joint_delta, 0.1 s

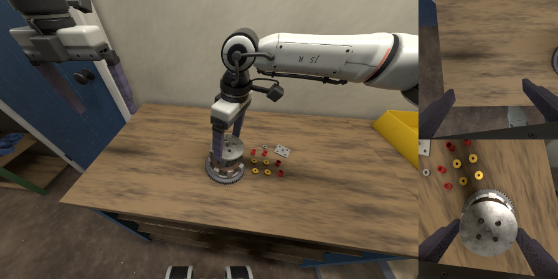R joints 105 22 -95 94 -76 89 16, 450 -59 127, 0 0 -100, -82 57 0, 107. L joints 139 42 -125 90 -56 93 -143, 463 269 252, 0 0 -100, 0 -100 0, 128. Torso joints 305. Base. Head 0 46. Camera 151 0 456, 70 0 -72, 0 -100 0

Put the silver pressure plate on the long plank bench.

R502539501523499505485490 L485477514517505480527500 B500500500 E500499
